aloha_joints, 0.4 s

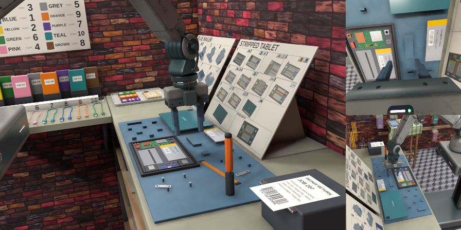R joints 3 51 22 95 -28 38 -60, 599 119 61, 2 0 -100, 100 6 2, 56. Torso joints 571. Base. Camera 406 -747 359, 17 95 -28, 98 -19 -8
[0.045, 0.888, 0.376, 1.660, -0.483, 0.668, -1.046, 0.51, 0.571, 0.000, 0.000, 0.000]

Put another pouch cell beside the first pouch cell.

[-0.031, 1.087, 0.400, 1.230, -0.452, 0.909, -1.114, 0.51, 0.571, 0.000, 0.000, 0.000]
